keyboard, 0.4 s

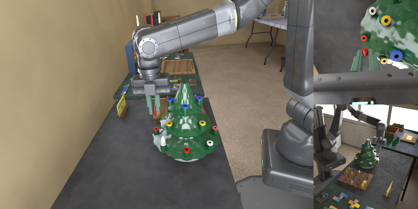R -35 310 500, 0 100 0, 100 0 -9, 13. Base. Camera 478, -5 50 86, 100 9 0

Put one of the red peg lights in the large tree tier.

> d43 f6 s83 x13
